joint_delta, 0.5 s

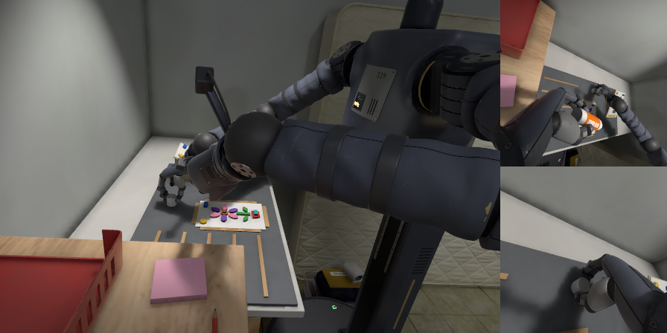R joints 43 31 -64 86 14 -78 83, 591 -195 46, 0 0 -100, 88 -48 0, 23, tips 15 30 124, 23 68 125, 6 68 125, -9 41 57, -21 40 52. L joints 71 69 -79 111 123 -44 61, 470 138 323, -34 -91 -24, -78 13 62, 21, tips 16 -31 124, 23 -68 126, 6 -67 125, -10 -43 56, -22 -42 51. Torso joints 750. Base. Camera 509 637 531, -17 -90 -40, -98 15 9

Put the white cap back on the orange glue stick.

R515529579591641446515485t503522493i499487497m500489497r499501499l500501499 L512503481512501549684485t504466485i498518494m500517493r500500500l500500500 B500500500
